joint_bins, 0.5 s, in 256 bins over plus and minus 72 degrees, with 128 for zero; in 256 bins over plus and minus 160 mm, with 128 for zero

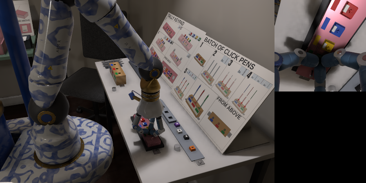R joints -8 10 5 135 -1 35 3, 362 72 28, 0 0 -100, 98 21 0, 6, tips 0 -11 131, 9 5 131, -9 5 131. Torso joints 438. Camera 306 -586 596, 2 86 -52, 100 -3 -2

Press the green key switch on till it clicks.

128 130 128 129 128 125 128 1 128 129 127 126 127 128 130 127 128 128
